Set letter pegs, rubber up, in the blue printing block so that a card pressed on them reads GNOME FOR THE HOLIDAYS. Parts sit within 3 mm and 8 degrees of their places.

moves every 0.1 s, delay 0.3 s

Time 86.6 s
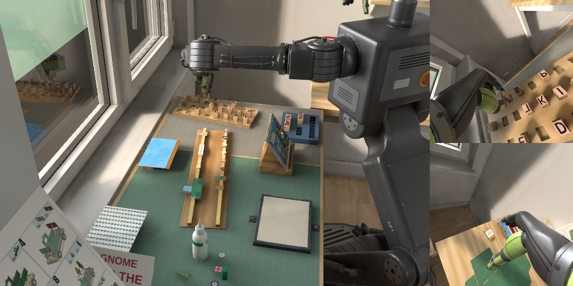C533 R629619669499600500460500592096t515488623i521606624m504606625r487607622l472604602e710601646 L495696645500600500467500406004t515467624i516439625m507456569r490460561l479460556e496622554

Re500500500 L551484469499525500500e497492483
L554488467500526500500m500500497r500499498l500499498e498493485
L555491467500527500500
L554494467499527500500
L554496467499527499500m500499499r499499499l500500499
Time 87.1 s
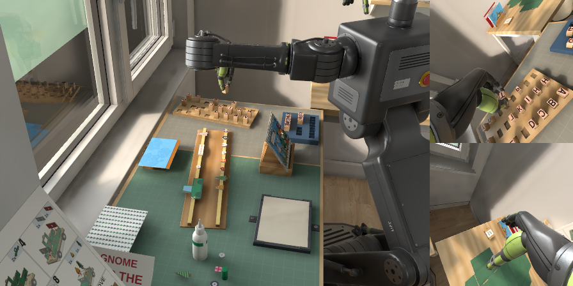C533 R629619669499600500460500592096t515488623i521606624m504606625r487607622l472604602e710601646 L515684632499600500437500422004t515467624i516439625m507456566r490460558l479459553e494616545

L555496467499527499500
L555498467499527499500e502498510
L556500467500527499500r500498499e502497515
L555502467500527500500
L554505468499527500500
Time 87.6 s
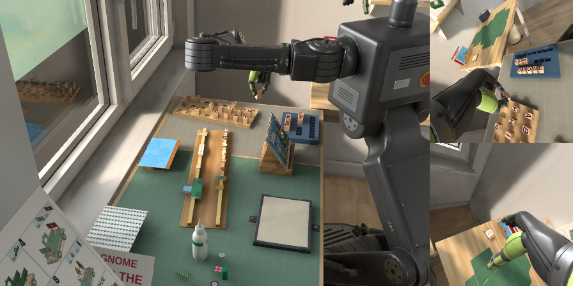C533 R629619669499600500460500592096t515488623i521606624m504606625r487607622l472604602e710601646 L544681615499600500407499462005t515467624i516439625m507455563r490458556l478458551e494615541

L550512470499525499500
L542520474500521499500e509508533
L527524483500513500500
L511522493500505500500
L502513498
